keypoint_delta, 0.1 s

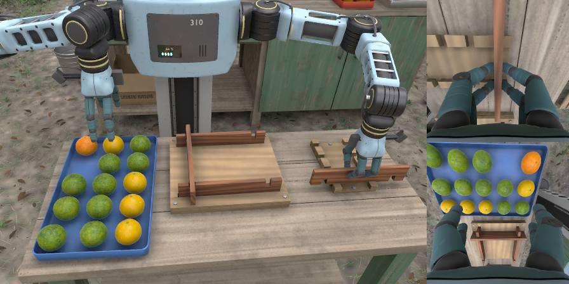R -236 489 653, 0 100 0, -10 0 100, 112, tips 19 -66 131, 19 66 131, -19 66 131, -19 -66 131. L 394 634 642, 0 100 0, 11 0 -99, 6, tips 19 11 130, 19 -11 131, -19 -11 130, -19 11 130. Base. Camera 692, 2 65 76, 100 -3 0

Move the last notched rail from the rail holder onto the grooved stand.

R499500500501500500501500500 L494451501499499506502499495t500481490i500530481m500528483r500471483 B500500500
